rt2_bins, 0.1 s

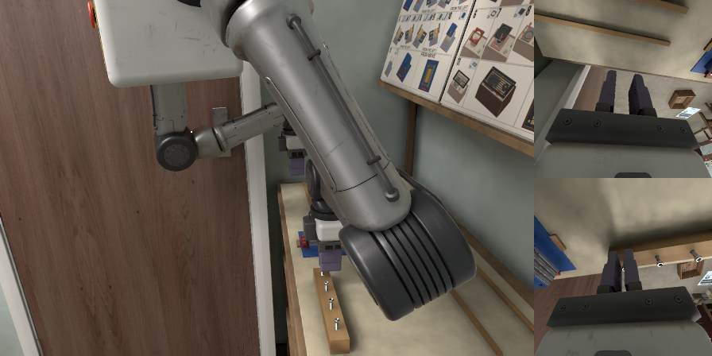R 244 -95 64, 0 0 -100, -32 -95 0, 8. L 343 293 117, 0 0 -100, -31 -95 0, 22. Base. Camera -71 -700 489, 29 89 -34, 94 -33 -5

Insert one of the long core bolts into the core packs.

0 128 128 128 128 128 128 236 128 128 128 128 128 128 196 128 128 128
